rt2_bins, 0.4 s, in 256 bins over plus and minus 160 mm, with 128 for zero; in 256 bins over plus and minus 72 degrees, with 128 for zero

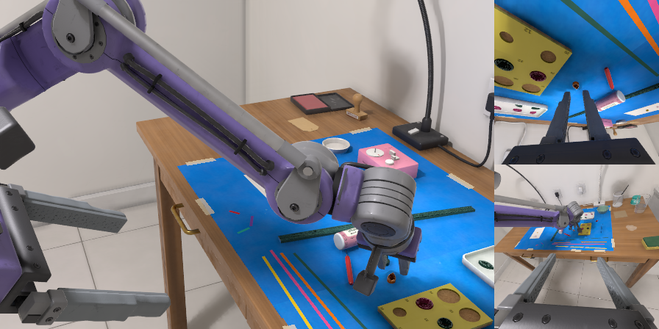R 442 -48 1052, 35 76 -54, 76 -57 -31, 80. L 618 389 783, 5 59 -80, -100 8 0, 23. Camera 670 -362 1339, -33 82 -47, 93 37 0

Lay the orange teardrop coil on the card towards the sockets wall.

0 128 128 128 128 128 128 0 128 130 115 128 128 128 181
